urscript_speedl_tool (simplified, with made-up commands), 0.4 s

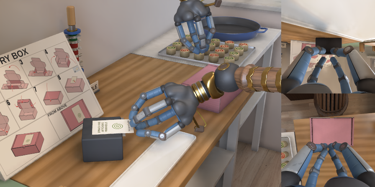R 214 481 1372, 28 94 -19, -95 24 -20, 10, tips 0 -15 179, 14 0 178, 0 15 179, -15 0 179. L -11 568 981, -88 47 -8, 39 63 -67, 29, tips 0 25 179, 25 0 179, 0 -24 179, -24 0 179. Base. Camera 647, 0 43 90, 100 1 0

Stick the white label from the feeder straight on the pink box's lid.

right: speedl(in_tool([-0.001, 0.000, 0.000, 0.00, 0.00, 0.00]), a=5)
right: rq_move(242)
right: set_thumb([0.000, 0.000, 0.000])
right: set_index([0.000, 0.000, 0.000])
right: set_middle([0.000, 0.000, 0.000])
right: set_ring([0.000, 0.000, 0.000])
left: speedl(in_tool([-0.014, -0.013, 0.039, 0.00, 0.00, 0.00]), a=5)
left: rq_move(216)
left: set_thumb([0.000, 0.000, 0.000])
left: set_index([0.000, 0.000, 0.000])
left: set_middle([0.000, 0.000, 0.000])
left: set_ring([0.000, 0.000, 0.000])
set_base([0.000, 0.000, 0.000])
